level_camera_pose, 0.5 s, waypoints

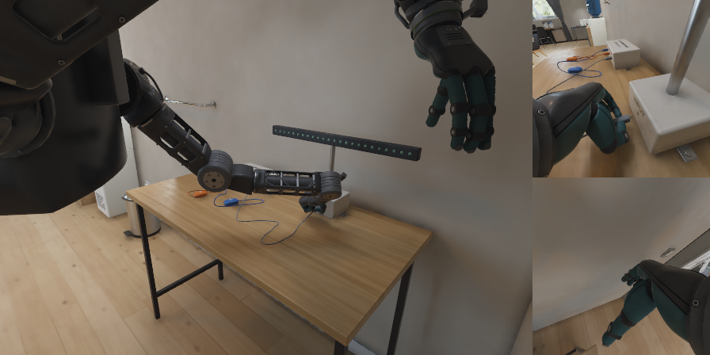R 267 75 411, 7 99 7, -2 7 -100, 96, tips 15 -12 123, 21 106 124, 4 106 125, -13 107 122. L 190 495 986, 32 88 36, 75 0 -66, 1, tips 18 -36 106, 18 -59 107, 6 -45 63, -10 -43 55. Base. Camera 523, 0 34 94, 100 0 0
R567519353507599507498507400096t500500500i500500500m500500500r500500500 L547624497532588536575500434001t500500500i500500500m500500500r500500500 B500500500

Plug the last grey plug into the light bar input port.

L548624498532588536575500434000t500495498i501505498m500501500
